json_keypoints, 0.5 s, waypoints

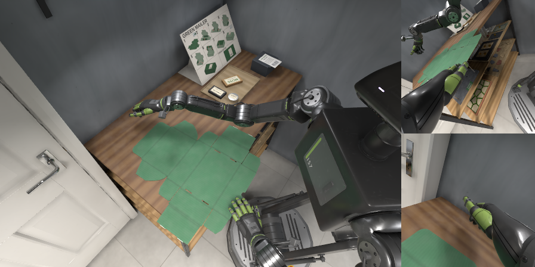R 688 -394 955, 41 10 -91, 84 -43 33, 0, tips 65 96 80, 22 67 97, 5 70 104, -13 65 98, -30 58 85. L 261 64 844, 2 -15 -99, -23 96 -15, 30, tips 56 -104 74, 27 -144 96, 4 -153 102, -18 -144 97, -40 -123 85. Base. Camera 457 267 1770, -3 -58 -82, -100 4 0
{"right": {"points": [639.1, -405.9, 1064.3, 679.4, -389.9, 952.0, 696.3, -398.4, 958.6], "thumb": [64.5, 95.8, 79.8], "index": [22.0, 67.4, 97.5], "middle": [4.7, 69.6, 103.6], "ring": [-12.8, 64.6, 98.5], "little": [-30.3, 57.8, 84.5]}, "left": {"points": [258.3, 81.7, 962.5, 255.2, 87.5, 840.1, 266.4, 39.7, 847.7], "thumb": [55.7, -103.7, 74.1], "index": [26.9, -143.8, 96.5], "middle": [4.5, -153.0, 101.9], "ring": [-17.9, -144.5, 97.3], "little": [-39.8, -122.5, 85.0]}, "base": [0.0, 0.0, 0.000]}

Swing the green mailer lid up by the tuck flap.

{"right": {"points": [639.9, -406.3, 1063.6, 680.0, -390.1, 951.2, 697.1, -398.8, 957.9], "thumb": [64.4, 95.6, 79.9], "index": [22.0, 67.4, 97.4], "middle": [4.7, 69.6, 103.5], "little": [-30.6, 58.6, 84.4]}, "left": {"points": [256.2, 82.3, 941.5, 252.7, 88.3, 819.2, 263.9, 40.5, 826.6], "thumb": [55.7, -103.7, 74.0], "index": [26.8, -143.9, 96.4], "middle": [4.5, -153.1, 102.8], "ring": [-17.9, -144.2, 97.9]}, "base": [-0.2, -0.1, 0.000]}
